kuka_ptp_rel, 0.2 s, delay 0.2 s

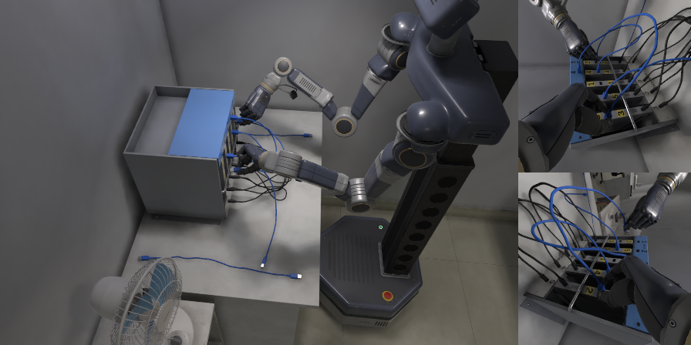R joints -22 32 36 93 28 -89 -113, 586 -121 236, 70 0 -71, -1 100 0, 1, tips 14 36 125, 15 61 126, 6 44 65, -10 42 58, -22 41 53. L joints -17 23 25 104 30 -82 -97, 560 129 255, 71 8 -70, -16 98 -5, 2, tips 15 -35 125, 15 -60 127, 7 -45 65, -10 -43 57, -21 -41 52. Torso joints 630. Base. Camera 391 948 1234, 8 -63 -77, -99 -11 -2

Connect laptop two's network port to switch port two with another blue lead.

R: PTP_REL {A1 0.03, A2 0.09, A3 -0.05, A4 -0.29, A5 -0.04, A6 0.18, A7 -0.07}
R: GRIP(0.0)
R: SET_thumb({thumb_x 0.0, thumb_y 2.5, thumb_z -1.7})
R: SET_index({index_x 0.9, index_y -4.0, index_z -0.7})
R: SET_ring({ring_x 0.1, ring_y 0.0, ring_z -1.1})
R: SET_little({little_x 0.2, little_y 1.0, little_z -1.2})
L: PTP_REL {A1 0.01, A2 0.06, A3 -0.01, A4 -0.12, A5 -0.02, A6 0.03, A7 -0.03}
L: GRIP(0.0)
SET_base({forward -0.3, left 0.0, turn_left -0.01})
